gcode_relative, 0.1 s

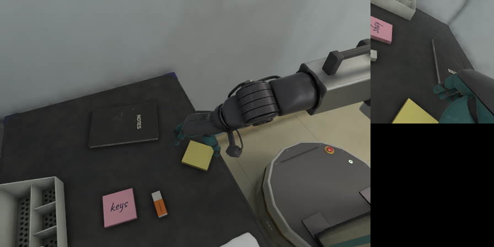R 204 660 790, 0 -1 -100, 67 74 -1, 93, tips 15 -10 122, 21 103 119, 4 105 123, -13 105 119, -28 102 98. Camera -68 800 1299, 56 -22 -80, -38 -93 0

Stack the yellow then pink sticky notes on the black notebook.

G91 G1 X-1.4 Y-0.3 Z-1.9
